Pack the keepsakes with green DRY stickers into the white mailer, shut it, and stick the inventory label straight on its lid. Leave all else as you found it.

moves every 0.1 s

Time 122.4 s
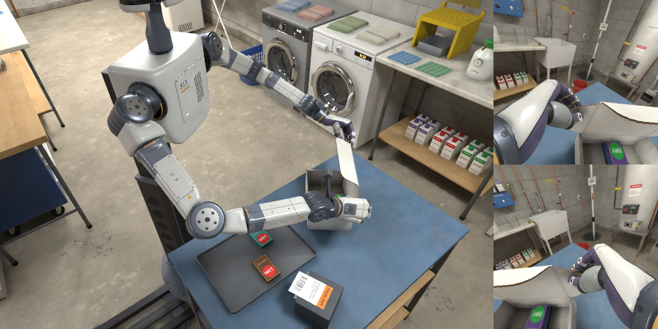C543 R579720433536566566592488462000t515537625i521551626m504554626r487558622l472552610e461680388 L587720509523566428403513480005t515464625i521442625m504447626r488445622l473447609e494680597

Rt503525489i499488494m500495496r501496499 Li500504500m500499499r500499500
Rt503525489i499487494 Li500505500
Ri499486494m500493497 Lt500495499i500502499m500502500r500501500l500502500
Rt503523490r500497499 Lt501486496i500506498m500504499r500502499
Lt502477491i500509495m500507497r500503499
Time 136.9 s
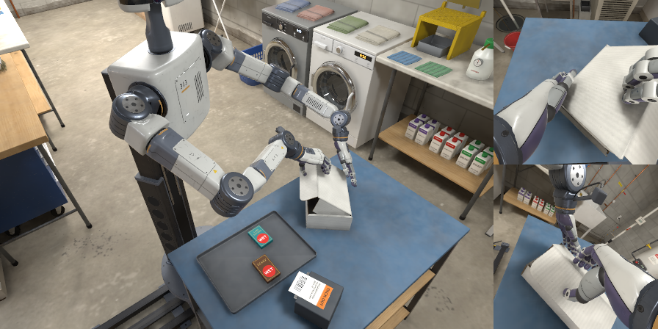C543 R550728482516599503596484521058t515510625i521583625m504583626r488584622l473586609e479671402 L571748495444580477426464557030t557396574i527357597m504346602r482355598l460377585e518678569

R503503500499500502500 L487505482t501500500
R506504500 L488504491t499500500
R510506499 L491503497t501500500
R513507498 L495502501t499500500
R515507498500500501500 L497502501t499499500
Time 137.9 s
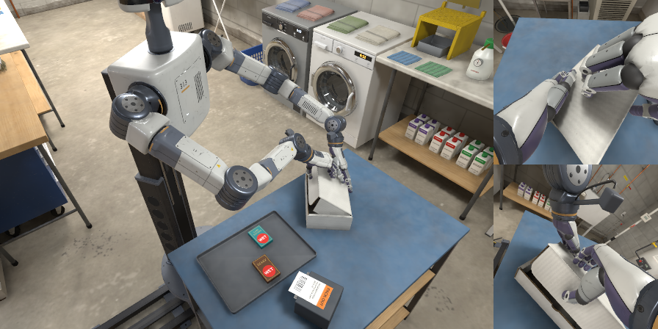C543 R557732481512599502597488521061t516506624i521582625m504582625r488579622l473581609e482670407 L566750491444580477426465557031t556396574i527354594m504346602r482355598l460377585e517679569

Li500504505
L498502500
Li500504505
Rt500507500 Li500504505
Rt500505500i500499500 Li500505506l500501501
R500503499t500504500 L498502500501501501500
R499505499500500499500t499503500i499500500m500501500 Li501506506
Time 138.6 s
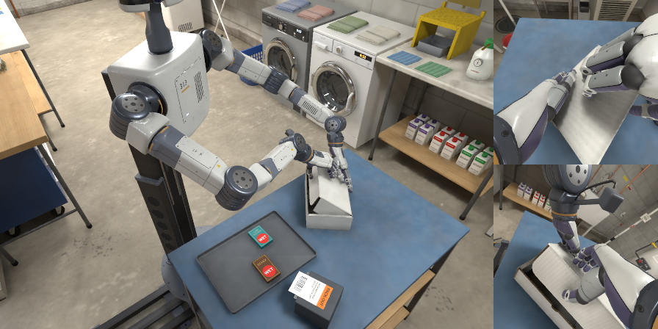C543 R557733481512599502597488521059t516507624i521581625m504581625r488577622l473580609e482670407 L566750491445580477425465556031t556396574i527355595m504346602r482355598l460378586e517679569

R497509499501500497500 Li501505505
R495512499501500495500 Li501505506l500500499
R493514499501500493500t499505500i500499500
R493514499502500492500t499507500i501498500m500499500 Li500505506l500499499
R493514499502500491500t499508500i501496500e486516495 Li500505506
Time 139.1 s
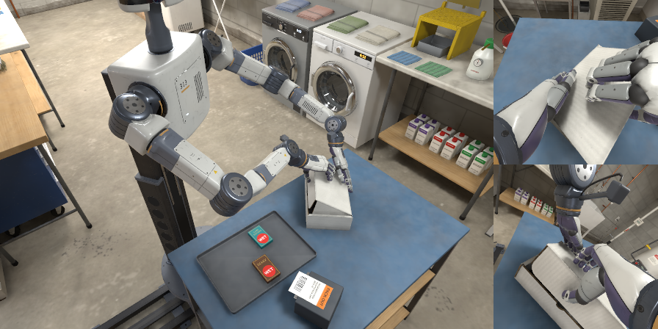C543 R555737481521598504596479520061t516507624i521583625m504582625r488577622l473580609e477676405 L566750491445580477425465556030t556396574i527356596m504346602r482355598l460378585e517679569

R493512499502500491500 Li500505505
R493511499501500493500i500496500
R495510500501500496500t499506500m501497500
R496509500t499506500m501495500 Li501505505
Ri500491500
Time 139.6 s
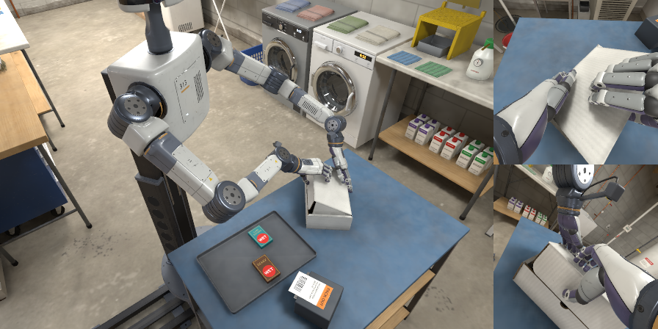C543 R554739481532595506593467519062t516508624i521586625m503585625r488578622l473580609e473681404 L566750491445580477425464556030t556396574i527357597m504346602r482355598l460377585e517679569

R498508500t498506500 Li501505506
Li501505506
hold
R500505500499499503500
R502502500499499506500
R505497500498499509500
R507494500498500510500 Li500505505
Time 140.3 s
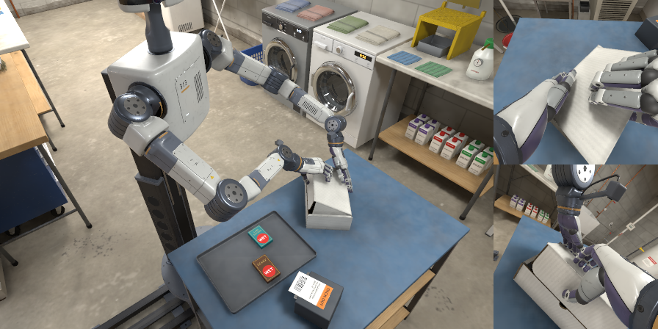C543 R554738481527596506594473520061t516507624i521583625m504583625r488577622l473580609e475678404 L566750491445580477425465556030t556396574i527357597m504346602r482355598l460377585e517679569

R508494499498500509500
R508496499498500506500t498508500i500497500m500499500
R505501499499499502500m500501500 Li500504504
R501506499500500498500t498506500i500500501
R496510498501500494500t498505500i500501500
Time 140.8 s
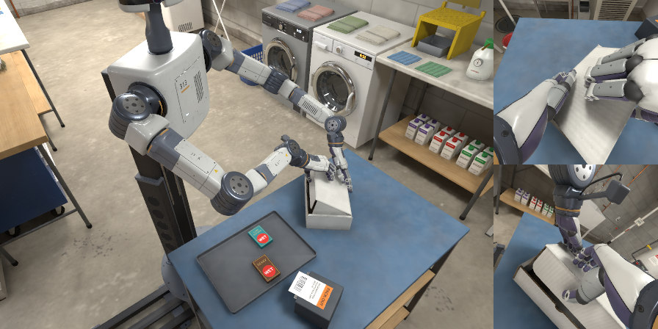C543 R556736481520598504596480521059t516507624i521581625m504581625r488577622l473580609e478675406 L566750491445580477425464556030t556396574i526357597m504346602r482355598l460377585e517679569

R493512499502500492500t498504500m500501500
R492511499502500492500t498503500e487514496 Li501504505
R493509500501500493500i500498500
Rt499505500i500496500m500498500
R498504500t499507500i500495500
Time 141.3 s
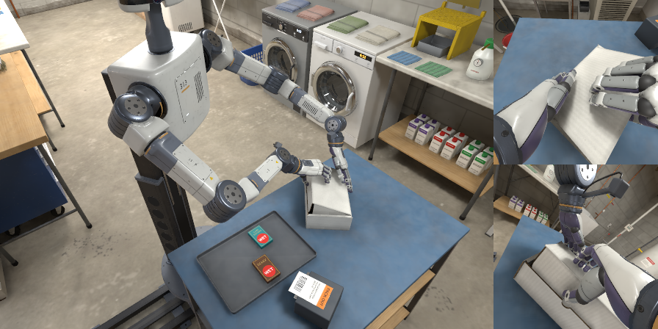C543 R554740481531595506593469520061t516507624i521583625m504583625r488577622l473580609e473681405 L566750491445580477425465556030t556396574i527357597m504346602r482355598l460377585e517679569

Rt499508500r500499500 Li500504504
Li500503504
hold
Li500503504
R499502500t499505500i500497500m500499500 Li500506507
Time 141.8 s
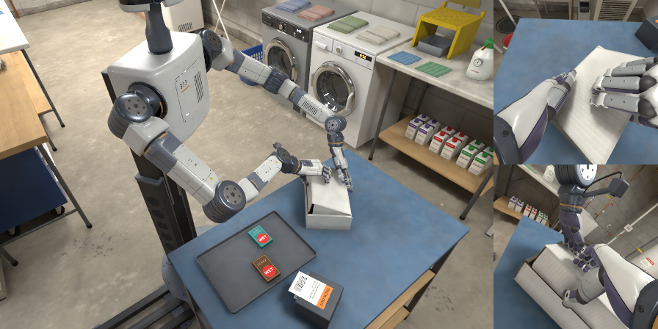C543 R553740481531595506593468520060t516507625i521582625m504582625r488576622l473580609e473681404 L566750491445580477425465556030t556396574i527356596m504346602r482355598l460377585e517679569

R498503500500499500500t500501500i500499500 L499502500i500507507
R496505500t500498500i500502500m500502500r500502500l500502500 L502500499
R493507500500499501500 L507496498
R491509500499500504500 L510493497500500501500i500502501
R491511501499500507500t500501500 L511491498i500498498
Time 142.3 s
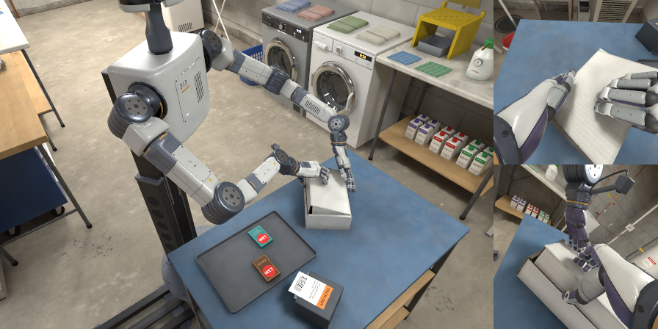C543 R551742481529596506593470520066t516506625i521586625m504586625r488578622l473581609e472682404 L569748490444580477426464556027t556396574i527362602m504346602r482355598l460377585e518679567

R492512501498500509500i500498500m500498500 L509492499i500495495
R494514501498500508500m500497500 L505495499i500495495
R496513501499500506500i500497500m500496500 L502497499
R497510501500500504500m500495500 L501499500
R498506500i500499500
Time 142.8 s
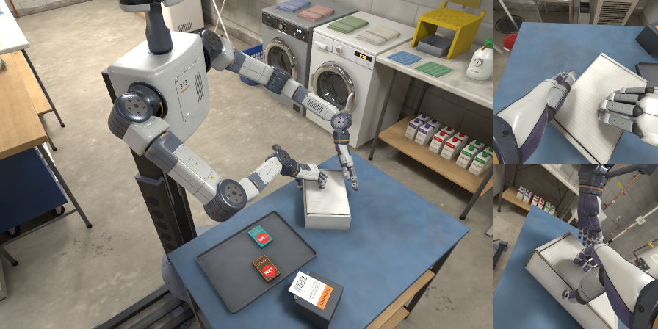C543 R549747481520598504596480521063t516507624i521583625m504587625r488578622l473581609e473681406 L571746490444580477426464556030t556396574i527357597m504346602r482355598l460377585e519678566

R499504500i500501500m501495500
Rm501494500
hold
hold
R499496500t499505500i500494500m500493500l499498500 L501496503
R499488499m500494500 L503492506
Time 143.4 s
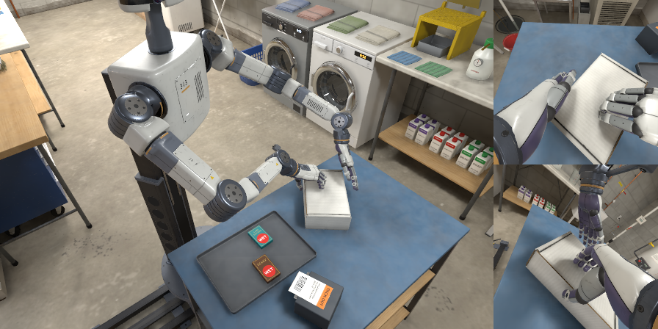C543 R548747481519598504596481521057t515509625i521582625m504581625r488578622l473580609e473681406 L571745490444580477426464556030t556396574i527357597m504346602r482355598l460377585e519678566

R498476496499501500500t499505500m500495500e504488489 L505485512
R496467491499502498500t500505500i500497500e503485483 L506481516500502498500
R492463480499504496500t500505500e496486475 L504481520500504495500
R488464470499507494500i500498500m500499500e488490469 L500487522499507492500
R485465462499509493500t500510499i500494500m500497500e482492466 L496493524498510489500
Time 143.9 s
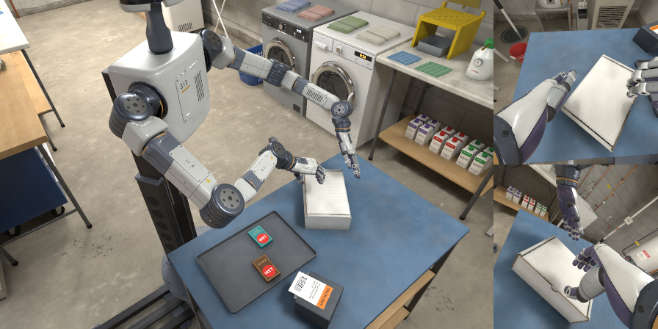C543 R545731472525597501596475514047t515516625i521577625m504577625r488578622l472579609e472675396 L573738499449584480427470562030t556396574i527357597m504346602r482355598l460377585e519674574

R482469459499509492500t500504500i500498500m500499500e477494466 L493498525497512487500
R481477455499510491500t500499500i500501500e472497466 L492500526497513485500
R480487452498511490500m500501500e467501469 L492501527497513485500
R479496449498512490500e463504471 L492501527497513485500
R479500448498512490500e461503473 L492500526497513485500
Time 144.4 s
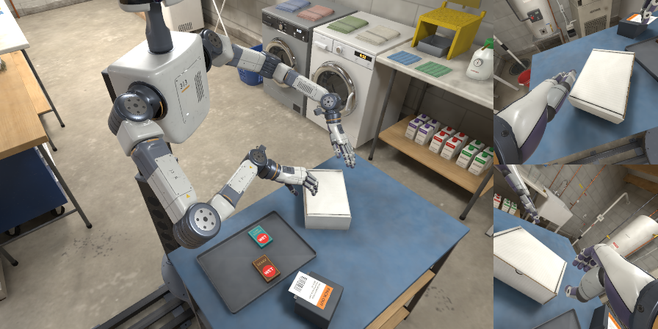C543 R537722451539592494592461500045t515517624i521577625m504577625r488578622l472579609e457674380 L570737511466593484436490576030t556396574i527357597m504346602r482355598l460377585e511672588

R478503448498512490500e460503475 L491502526497513485500
R478502447498512489500e460500477 L492501527497513485500
R478503448498512489500e461499480 L492501527497513485500
R478503448498512490500e462497482 L492501527497513485500
R478503448498512490500e463496485 L492502526497513486500
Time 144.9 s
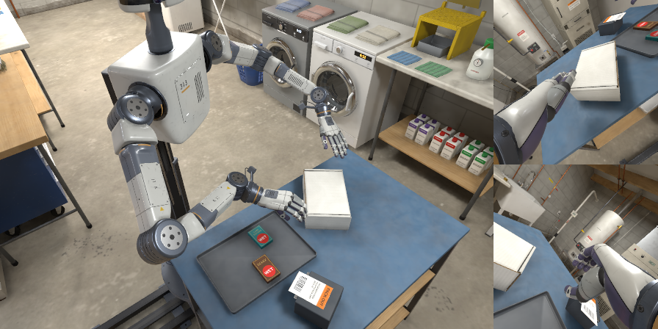C543 R525723421553582480580444481046t515516624i521577625m504577625r488578622l472579609e438674369 L567738526490598484457510590030t556396574i527357597m504346602r482355598l460377585e502669600

R479502447498512490500e465494487 L493502524497512487500
R480502447498513489500e468493489 L495501518498509490500
R479503448498513489500e471493490 L497501512499506493500
R480503450498512490500e474493492 L499500506500503496500
R481503454498511491500e478493493
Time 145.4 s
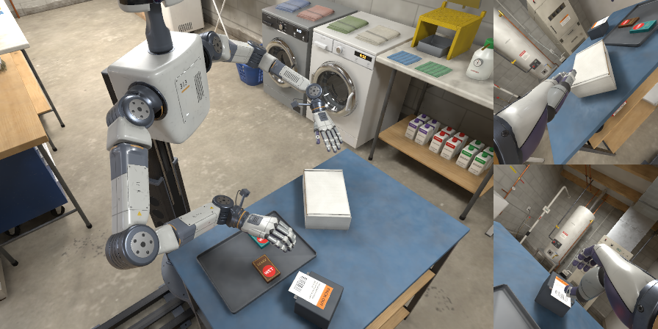C543 R515723395561571466564430468046t515516624i521577625m504577625r488578622l472579609e422671363 L565739533502598482470518594030t556396574i527357597m504346602r482355598l460377585e496667605

R486501463498509493500
R490501476499506495500
R496501488
hold
hold
hold
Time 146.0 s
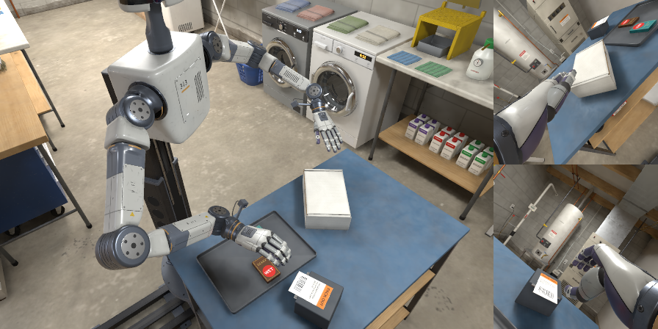C543 R511724386563567460557426465046t515516624i521577625m504577625r488578622l472579609e417669362 L565739533502598482470517594030t556396574i527357597m504346602r482355598l460377585e496667605

hold
R501505500500500499500t500505500i500496500m500495500r499495500l500495500
R502513500499500498500
R504525500498500498500t500505500i500496500m500495500r500495500l500495500
R506533500498500497500t500504500i500496500m500495500r500495500l500495500
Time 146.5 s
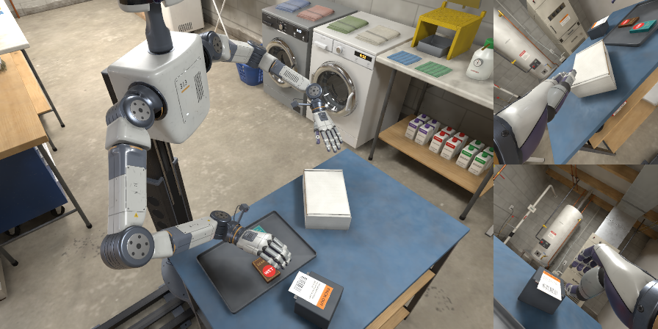C543 R513730386564565459555424466036t515521624i521573625m504572625r487573622l472574609e418672364 L565739533502598482470517594030t556396574i527357597m504347602r482355598l460377585e496667605

R507539500498500496500t500504500i500496500m500495500r500495500l500495500e514524517
R508540500498500495500t500504500i500496500m500495500r500495500l500495500e516524519
R510535498497500496500t500504500i500496500m500495500r500495500l500495500e516522518
R513527495498500496500t500505500i500496500m500495500r500495500l500495500e515518516
R517517491498500497500t500505500i500496500m500495500r500495500l500495500
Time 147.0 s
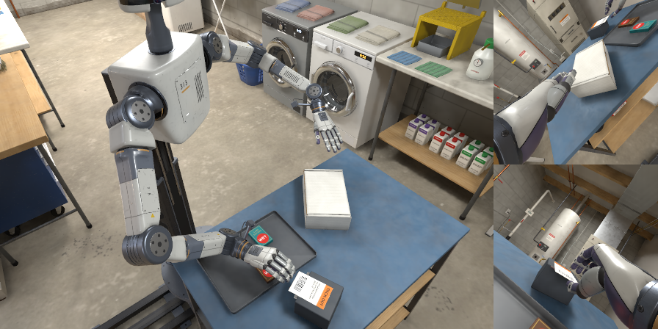C543 R517746385569558457550419469024t515526625i521567625m504565625r487566622l472567609e425683372 L565739533502598482470517594030t556396574i527357597m504346602r482355598l460377585e496667605

R518510489499500498500t500505500i500496500m500495500r500495500l500494500
R516505490499501499500t500505500i500496500m500495500r500495500l500494500
R511502493499501499500t500505500i500496500m500495500r500495500l500494500
Rt500505500i500496500m500495500r500495500l500494500
R502500499t500505500i500496500m500495500r500495500l500494500
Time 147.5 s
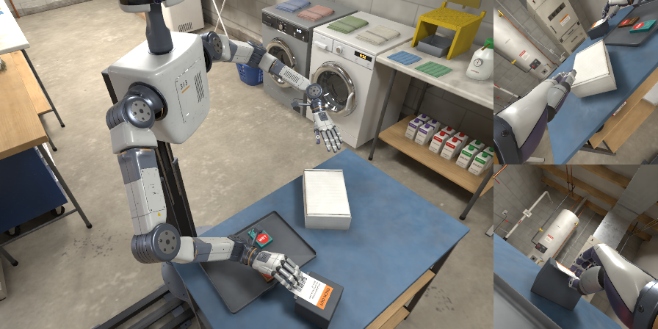C543 R524748381570556455547417470009t516535625i521560625m504556626r487557622l472557609e430686375 L565739533502598482470517594030t556396574i527357597m504346602r482355598l460377585e496667605

Rt499505500i500496500m500495500r500495500l500495500
Rt499505500i500495500m500495500r500495500
Rt500505500i500495500r500496500
R500499499t500501499i500495500m500500499
R500496499t500500499i500495500
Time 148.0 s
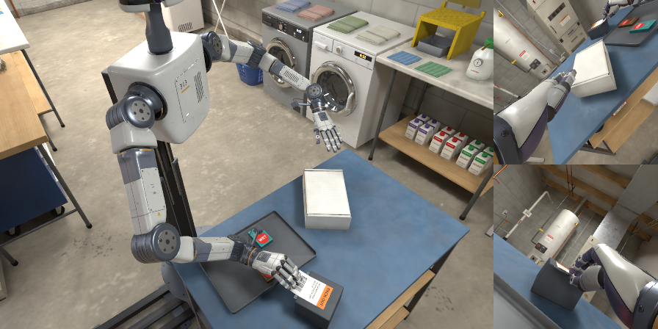C543 R524748381570556455547417470001t515538625i521554626m504554626r487552622l472553609e430686375 L565739533502598482470517594030t556396574i527357597m504346602r482355598l460377585e496667605

R501491499t500508498i500498499m500496498r500496500l500496500
R501483500t500513496i500497498m500495498
R502475501t501518494i500496497m500494498r501497499
R503467505i500495498r501496498e497484487
R504461510t501513495i499493497e498483487
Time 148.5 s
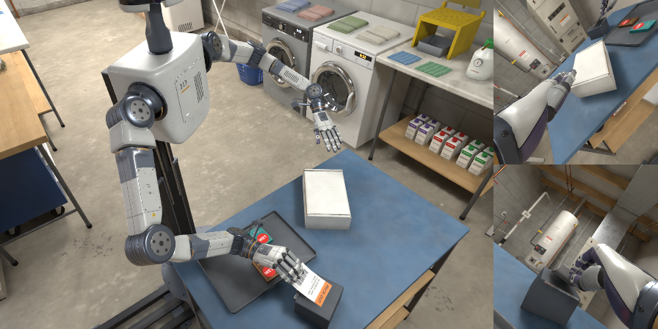C543 R525737382570556455547417470000t515542624i521554625m504552625r488547621l472549609e428681371 L565738533502598482470517594030t556396574i527357597m504347602r482355598l460377585e496667605

R506458516500499500500r500499500e499485489
R507460521i499492497e501489492
R510467529500497500500t501512496m500494497e507495498
R513478536500495500500e513502505
R518490545499493500500e519509512
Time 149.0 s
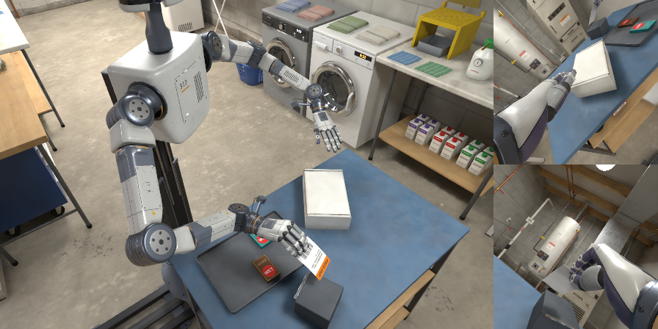C543 R529722394571556458549417472000t515542624i521554625m503552625r488547621l472549609e430677368 L565739533502598482470517594030t556396574i527357597m504346602r482355598l460377585e496667605

R521498550499491500500e524513517
R522502553499490500500e526514520
R521502552499490500500e526513521
R521502553499491500500e526513523
R521502553499491500500e526512524
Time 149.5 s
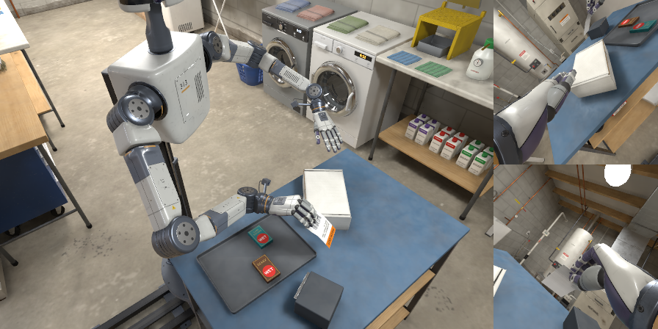C543 R540722419577556469552417481000t515542624i521554625m503551625r488547621l472549609e442684378 L565739533502598482470517594030t556396574i527357597m504346602r482355598l460377585e496667605

R521502552499490500500e526510525
R521502552499490500500e525508526
R521502553500490501500e525507528
R521502553500490501500e525506529
R522502553499490500500t500512496m501494497r500499500e525505530
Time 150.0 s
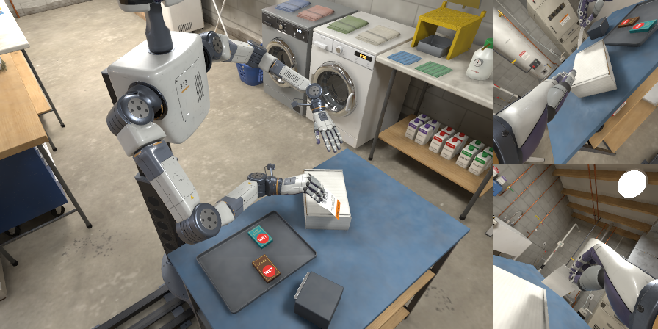C543 R552723449581556482555417492000t515542624i521554625m503551625r488547621l472549609e455688392 L565739533502598482470517594030t556396574i527357597m504346602r482355598l460377585e496667605

R521502552499491500500e524504532
R521502550499491500500e522502532
R519502546499492501500e520501530
R514501536499493501500e515500523
R509500524500495500500e510500516
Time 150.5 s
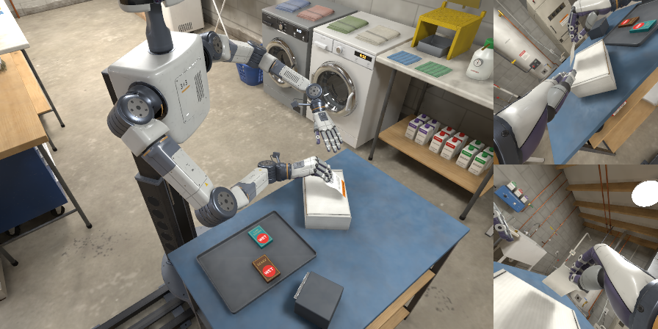C543 R561724471582556492556417501000t515542624i521554625m503551625r488546621l472549609e466689407 L565739533502598482470517594030t556396574i527357597m504346602r482355598l460377585e496667605

R505500511 L500500500
hold
hold
Rt499511495m501493496r500501500
hold
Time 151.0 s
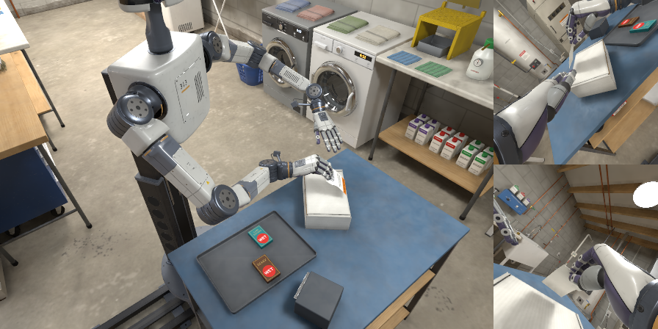C543 R562724473583556493556417502000t515542624i521554625m503551625r488546621l472549609e467689409 L565739533502598482470517594030t556396574i527357597m504346602r482355598l460377585e496667605

R499502500499499501500 L499501496
R498505500498498501500 L498504490499501500500
R497511500497498501500 L497508479
R495518501496498500500 L496513467
R492524501497498500500 L495515459e511515482
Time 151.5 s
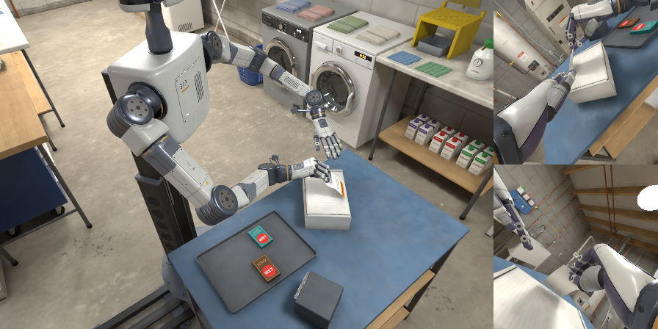C543 R560729473583556493556418507000t515541624i521553625m504551625r488547621l472549609e466690409 L564743523501598481471518594030t556396574i527357597m504347602r482355598l460377585e497671602

R488526501498498500500 L495516458
R486527501 L495515462
R485525502e493508507 L495515468
R486521502e494506506 L497513474
R490515501 L497512478
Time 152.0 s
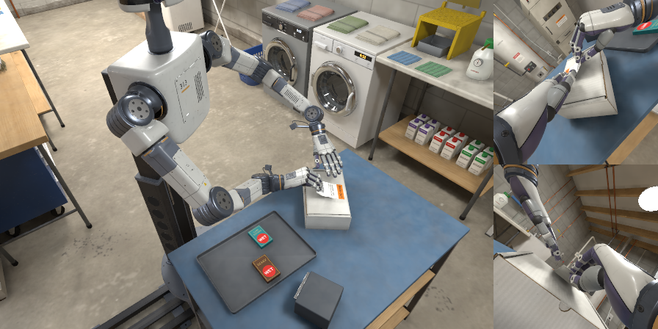C543 R553741474583556494556418509000t515541624i521553625m504551625r488547621l472549609e463694412 L562750506501598481471518594030t556396574i527357597m504346602r482355598l460377585e501678592

R493510501 L498509482
L499507487
L499503493
L499502497
hold
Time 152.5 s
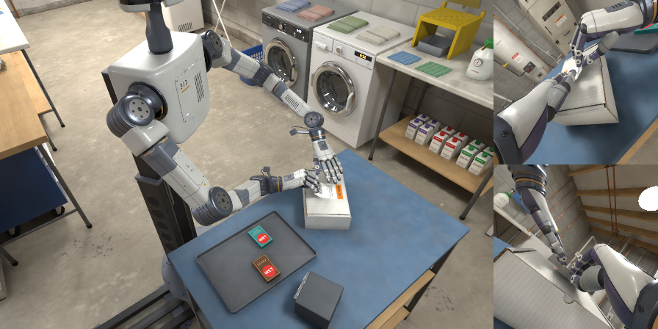C543 R552742474583556494556418509000t515541624i521553625m504551625r488547621l472549609e462695413 L561752502502598481471518594030t556396574i527357597m504347602r482355598l460377585e503681589

hold
hold
L499502496500500501500
L499505491
L498509488
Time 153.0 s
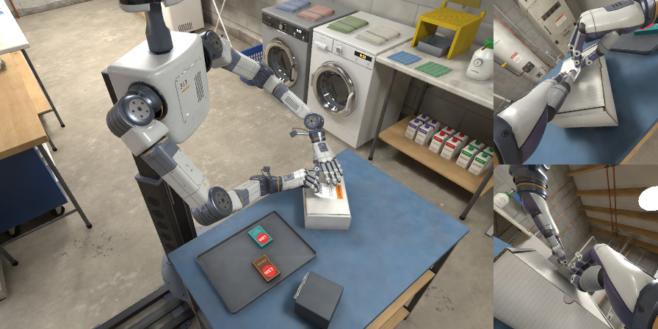C543 R552742474583556494556418509000t515541624i521553625m504551625r488547621l472549609e462695412 L561754499501598481470518594030t556396574i527357597m504347602r482355598l460377585e503682587

L498513489
L498515491
L499516495
L499515498500499500500
L499514500t499500500r499500500
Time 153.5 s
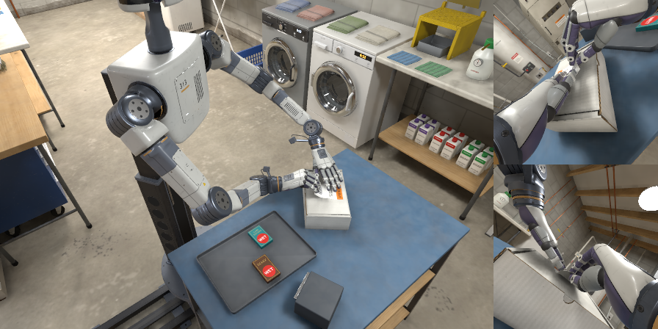C543 R552742474583556494556418509000t515541624i521553625m504551625r488547621l472549609e462695413 L561759496502598479470521593033t556396574i527354594m505343598r483353595l460377585e502686583

L499512500r499502502
Lt499500500i499504504m499504505
Lt501500500i499504505m499505506r499504504
Li499505506r499504505
Li500504505m499506507
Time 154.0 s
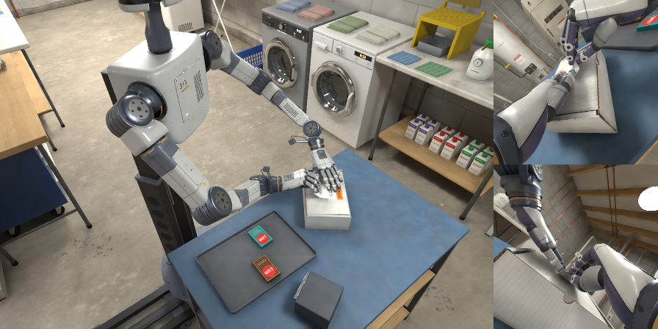C543 R552742474583556494556418509000t515541624i521553625m504551625r488547621l472549609e462695413 L561759496503597477470523593032t554396574i527354594m505344598r483353595l460377585e501687582

Rt499506498i500497498m501496498 Lt500500501i500505506m498507508
R501499500t499500500i500499500m500499500 Li500506507m498507508r499505505
Rt500498500i500502500m500502500r500502500l500502500 Lt502501500m498508508
R500498500t500496500i500504500m499505500r500505500l500505500 Li499506507m498508509r499505505
R498499499t500490500i500512500m500513500r500517501l500511500 Lr499505505
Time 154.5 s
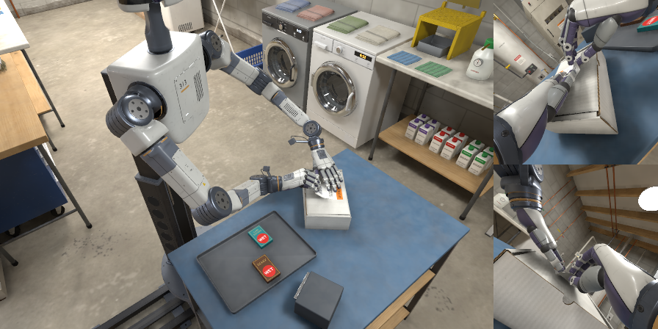C543 R552742474583556494556418509004t515536625i521555625m504554625r488550621l472552609e462695412 L561759495503597477470523593031t555396574i527356596m505345600r483355596l460377585e501687582

R495499500t501488499m500513500r500514500l499514500 Li499506507r499505506
R491499500t500490499r500509500l500510500 Lm498508509
R487499501t500493499r500506500l500507500 Lt499500500r498505506
R483500501t500496499m500501501l500505500 Lm496509509
R478500502t500498499 Li499505505
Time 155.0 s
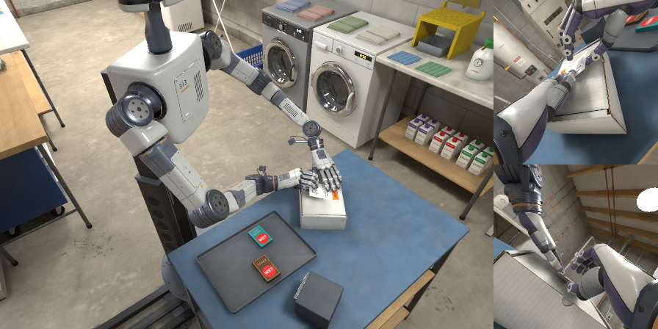C543 R547741474583556494556418509026t516524624i521565625m504566625r488565622l472567609e460695411 L560759495504597477471523593030t555396574i527358598m506345600r483355597l460377585e501687582

R477501502t499500499l500502500
R479501502t499501500e492503493 Lt500499500m495509510r497505505
R486501500t499502500e496501495 Li499503503
R494501500
Rt500503501 Li499502502
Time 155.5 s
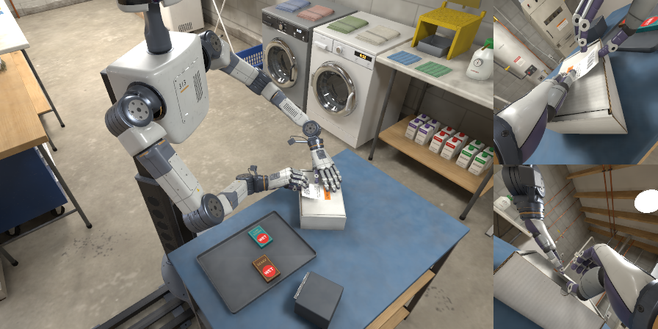C543 R539741475583556494556418509025t515525624i521565625m504565626r488566622l472568609e456697408 L560759495504597477471523593029t556396574i527358599m504346601r483355597l460377585e501687582

Lt501500500
hold
Li499502502r497505505
Rt500501500 Lt497499500i499501502m497509509
R503501500 Li499501501
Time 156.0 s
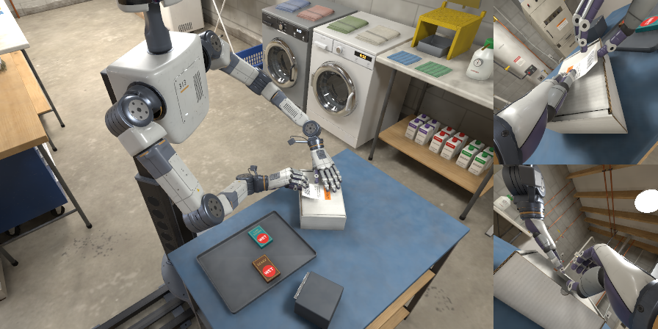C543 R539741475583556494556418509023t515528625i521565625m504565626r488566622l472568609e456697408 L560759495504597477471523593029t555396574i527357598m504346601r482355597l460377585e501687582

R504502500 Lt500500501
R504502500 Li499501501m497510510
Lm497511510r497505506
Lt501500500i499501501m497511511
Lt500500499
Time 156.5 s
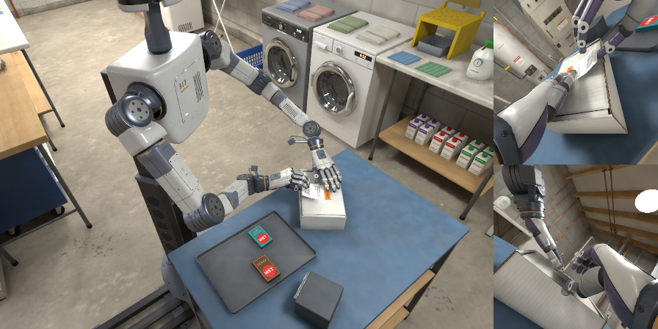C543 R540741475583556494556418509022t515528625i521565625m504565626r488566622l472568609e457697408 L560759495504597477471523593030t556397575i526357598m504346600r482355597l460377585e501687582

Rt500503500i500499501m500497500r500497500l500497500 Lm497511511
R503502500t500505500i500497501m500494500r500495500l500494500 L501506504t500500499
Rt500505500i500496500r500495500 L501501504t498499500m497512512
R504502500t500505500i500493500m500494500r500495500l500494500 L500494507r498505505
R504502500t500505500i500494500m500494500r500495500l500494500 L498488510i501499499m498511511r498505505
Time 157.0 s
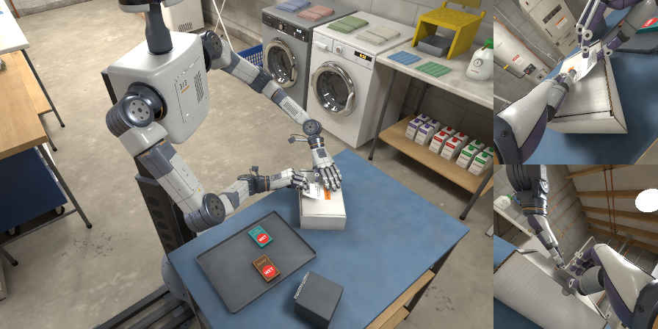C543 R541742475583556494556418509010t515534625i521560626m504558626r488560622l472561609e457697408 L560757496502598479471521593027t555396574i526358598m502350606r480358601l460377585e502686584

R503502500t500505500i500494500m500494500r500495500l500494500 L494488518t501501500r500504504
Rt500505500i500493500m500494500r500495500l500494500 L490493525t501500500m500507506r502498497
Rt500505500i500493500m500495500r500495500l500495500 L488498529m501502502r502495495
Rt500505500r500495500 L488501528m502500499e491488521
Rt500504499i500496499m500498499r500493500l500496500 L491506521m502498498r501497497
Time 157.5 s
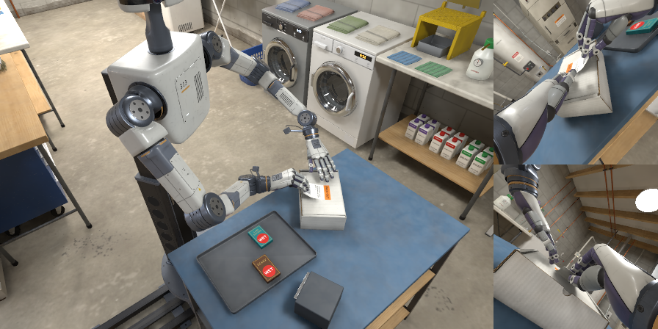C543 R541742475583556494556418509000t515539625i521553626m504551626r488552622l472553610e457697409 L555754508501598481470518594024t556396574i527357597m503356611r482355598l460377585e498680594

Rt501509496i500494497m501497498l500496500 L494513513m502494494
Rt501514494i499491496m501496497 L496516506m501495496
Rt501514494 L497515504m501496496
Rt501514495m500496498 L498511502m501499499
Rt501513495
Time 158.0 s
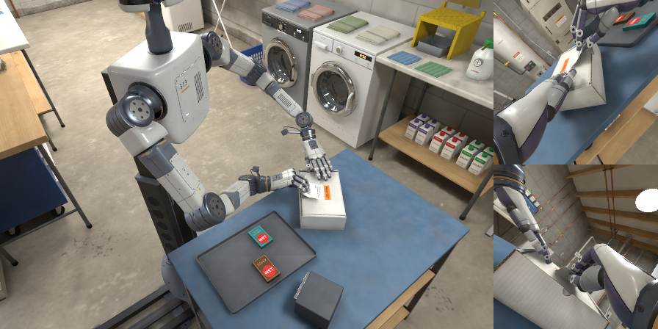C543 R542742475583556494556418509000t515541624i520552626m504551625r488547622l472549610e457697409 L554759511502598479469520593031t556396574i527357597m504344599r482353595l460377585e496681595

L499505499502501501500
Lm501503504
Lr500503503
R500499500 Lm501504505
R501497500 Lm501505506r500504504
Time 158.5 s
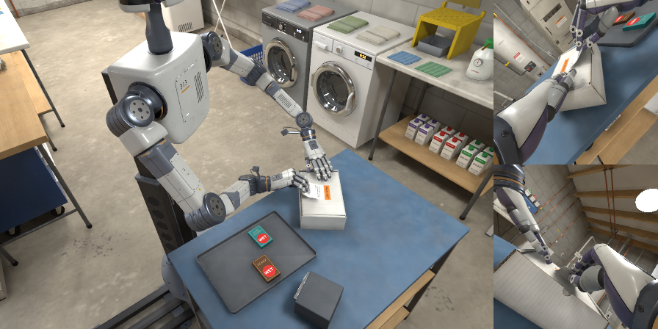C543 R542742475583556494556418509000t515541624i520552626m504551625r488547622l472549610e457697409 L554759511502598479470521593031t556396574i527356597m504344599r482354595l460377585e495682595

R503494500 Lm501506507
R504491500 Lm501506507
R506488499 Lm501506508r500503504
R507487499 Lr500504505
R508487499
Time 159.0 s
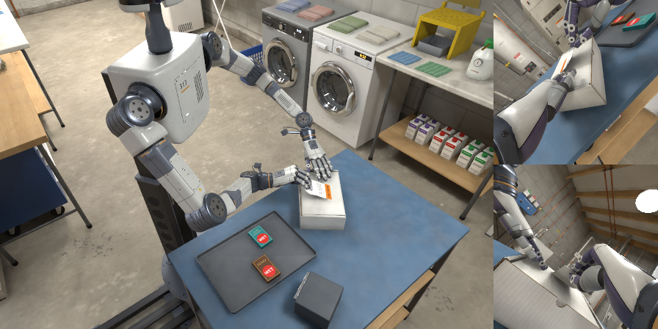C543 R544737475583556494556418509000t515541624i520552626m504551625r488547622l472549610e458695407 L554759511503598479470521593030t556396574i527357597m504345600r482354597l460377585e495682595

R508488499 Lm501509509
R508489499 Lm501509510r501504504
R507491499 Lm501508509r501504504
R505493500 Lm501506506
Re504496499 Lm501508508r500503504
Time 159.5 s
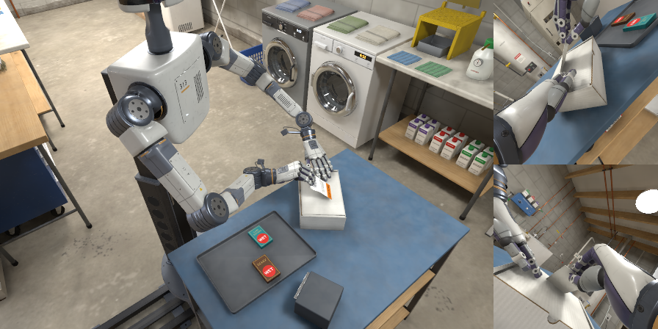C543 R547732475583556494556418509000t515541624i520552626m504551625r488547622l472549610e460694406 L554758510503598478470521593030t556396574i527357597m504346601r482356598l460377585e495682595

hold
Lm501506506
Lm501506506
hold
Lm501507507r500503503
hold
R500500500
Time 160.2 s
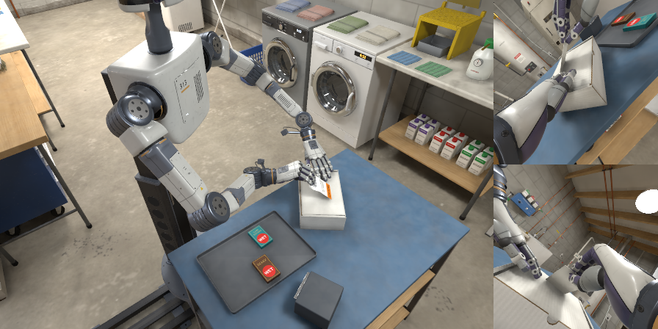C543 R547732475583556494556418509000t515541624i520552626m504551625r488547622l472549610e461693406 L554759510503598479470521593030t556396574i527357597m505346601r482355597l460377585e495682595

hold
Lm501508508
hold
Lm500508509
hold
R501499499 Lm500509509r501503503
R502496499 Lm501508509
R505492499
